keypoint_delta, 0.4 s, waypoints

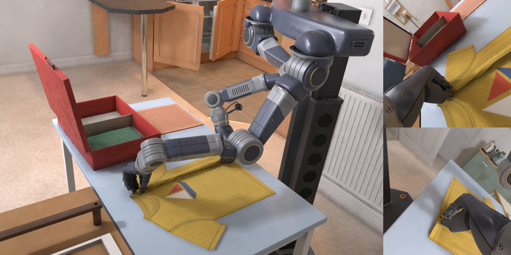R 195 759 1160, 0 100 0, 53 0 -85, 0, tips 15 37 125, 20 51 126, 6 49 126, -12 47 122, -28 49 109. L -119 759 962, 0 100 0, 53 0 -85, 0, tips 16 -38 125, 21 -53 126, 3 -51 125, -12 -47 122, -28 -49 109. Base. Camera 776, 3 48 88, 100 -6 0

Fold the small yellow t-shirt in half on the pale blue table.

R501489497503500501503500501t504538481i499481491m499488494r500500500l500501500 L501490497503501495498501503t504461480i497523489m502510495r500499500l500499500
